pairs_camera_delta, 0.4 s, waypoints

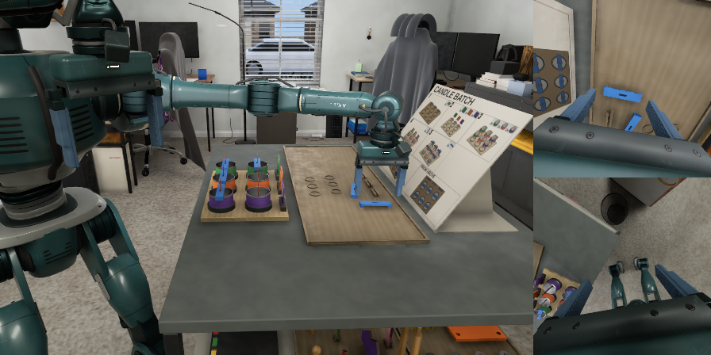R -203 -42 504, 0 92 38, -69 28 -67, 110. L 274 31 913, 1 92 39, -100 -1 3, 88. Base. Camera 430, 0 -92 -38

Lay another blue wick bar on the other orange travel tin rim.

R: position x=+0 y=+0 z=+0 | L: position x=-1 y=+29 z=+15 rotation rx=+0.1 ry=-0.6 rz=+0.2 | base forward=+0 left=+0 turn_left=+0.0
